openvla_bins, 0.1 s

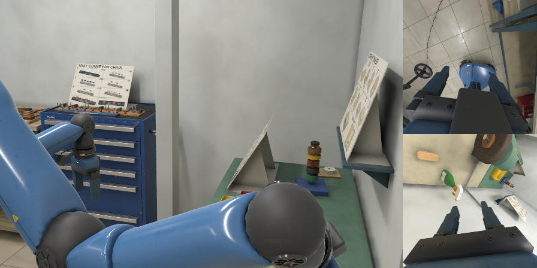R 159 191 579, 36 48 80, -41 -69 59, 51. L -369 187 1360, -2 96 28, 69 21 -69, 94. Base. Camera 1568, 2 -96 -28

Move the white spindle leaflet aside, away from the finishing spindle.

128 128 128 128 128 128 138 128 128 128 128 128 128 255 135 130 130
